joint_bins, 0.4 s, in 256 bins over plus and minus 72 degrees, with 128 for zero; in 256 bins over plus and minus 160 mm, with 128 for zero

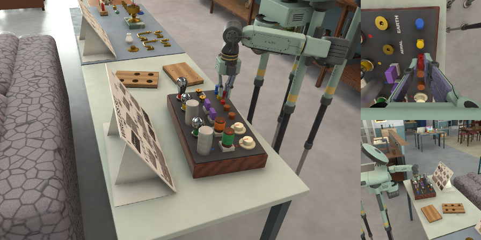R joints -100 104 73 127 69 95 68, 528 198 125, 0 0 -100, -99 15 0, 13. Torso joints 615. Base. Camera 1056 1073 727, -29 -75 -60, -94 34 3

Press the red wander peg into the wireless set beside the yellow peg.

128 128 128 128 128 128 128 14 128 128 128 128
